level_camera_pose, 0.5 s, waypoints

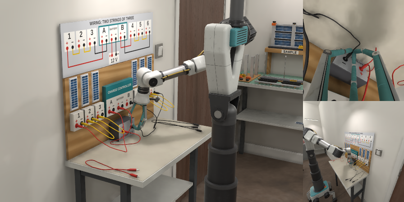R -70 778 2214, -14 99 6, -38 0 -92, 3, tips 0 -11 199, 3 4 198, -6 5 198. Base. Camera 1631, 0 27 96, 100 0 0
R483695804486599506462500408003t500500500i500500500m500500500 B500500500

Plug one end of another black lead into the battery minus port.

R481693805472595512462500407000t500509498i493494497m506494497
